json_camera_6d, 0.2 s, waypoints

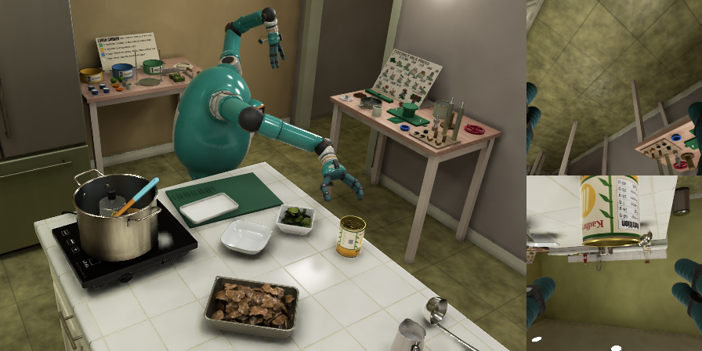R 283 72 1824, 23 76 -61, 96 -8 26, 104, tips 0 -61 145, 12 60 147, -12 60 147. L 82 -582 2650, 24 89 40, 30 -46 84, 126, tips 0 75 145, 12 -74 146, -12 -74 146. Base. Camera 1115, 6 -87 -50
{"right": {"position": [0.283, 0.072, 1.824], "rotation": [-0.150, 0.645, 0.749, 0.961, -0.084, 0.265], "gripper": 0.104, "thumb": [0.000, -0.061, 0.145], "index": [0.012, 0.060, 0.147], "middle": [-0.012, 0.060, 0.147]}, "left": {"position": [0.082, -0.582, 2.650], "rotation": [-0.923, 0.075, 0.377, 0.304, -0.458, 0.835], "gripper": 0.126, "thumb": [0.000, 0.075, 0.145], "index": [0.012, -0.074, 0.146], "middle": [-0.012, -0.074, 0.146]}, "base": [0.000, 0.000, 0.000]}

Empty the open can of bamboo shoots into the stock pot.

{"done": true}
